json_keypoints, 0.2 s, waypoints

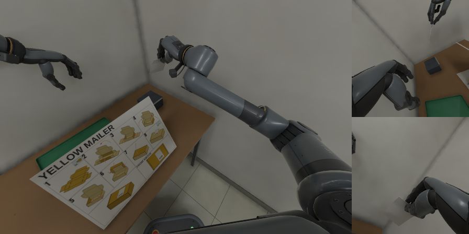R 682 -18 1125, 61 35 -71, 62 34 71, 0, tips 17 38 123, 24 51 125, 6 51 124, -14 42 56. L 598 328 1097, 7 -5 -100, -87 49 -9, 52, tips 17 -12 124, 27 -81 125, 6 -81 125, -16 -81 121. Base. Head -7 49. Camera 128 -9 1378, 66 -8 -75, -12 -99 0
{"right": {"points": [607.9, -59.8, 1209.5, 675.5, -21.2, 1117.7, 687.8, -14.3, 1131.8], "thumb": [17.1, 38.0, 123.4], "index": [23.9, 51.4, 125.0], "middle": [5.6, 50.6, 124.3], "ring": [-13.5, 42.2, 56.3]}, "left": {"points": [589.6, 334.0, 1216.4, 567.2, 345.5, 1093.7, 629.6, 310.1, 1100.1], "thumb": [16.7, -12.2, 123.6], "index": [26.6, -80.5, 124.6], "middle": [5.6, -81.0, 124.8], "ring": [-15.6, -81.1, 121.0]}, "base": [0.0, 0.0, 0.000], "head": [-0.120, 0.849]}

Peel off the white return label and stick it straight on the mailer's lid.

{"right": {"points": [606.7, -39.1, 1221.4, 679.0, -10.9, 1129.3, 692.6, -5.8, 1143.8], "thumb": [17.9, 44.4, 121.5], "index": [24.0, 47.6, 123.7], "middle": [5.6, 47.5, 122.7], "ring": [-13.4, 42.2, 56.3]}, "left": {"points": [589.6, 333.9, 1216.5, 567.1, 345.4, 1093.8, 629.6, 310.0, 1100.2], "thumb": [16.8, -12.0, 123.6], "index": [26.5, -80.7, 124.6], "middle": [5.6, -80.9, 125.0], "ring": [-15.6, -81.2, 121.1]}}
